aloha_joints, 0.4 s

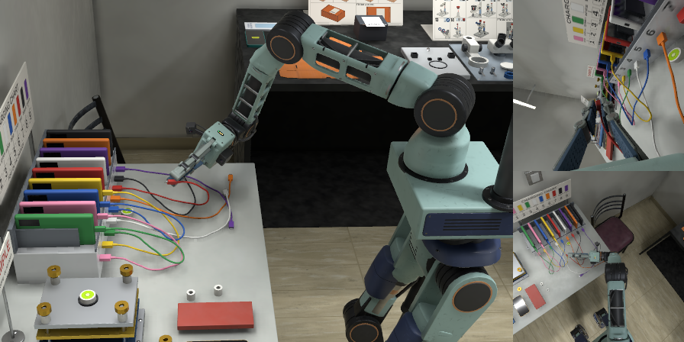R joints 30 73 -16 84 95 100 86, 591 -117 150, 58 81 -7, 34 -32 -89, 12. Torso joints 419. Base. Camera 532 1285 1041, -8 -84 -53, -100 7 4
[0.518, 1.276, -0.272, 1.469, 1.665, 1.739, 1.509, 0.09, 0.419, 0.000, 0.000, 0.000]

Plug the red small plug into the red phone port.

[0.564, 1.324, -0.203, 1.422, 1.778, 1.670, 1.762, 0.00, 0.419, 0.000, 0.000, 0.000]
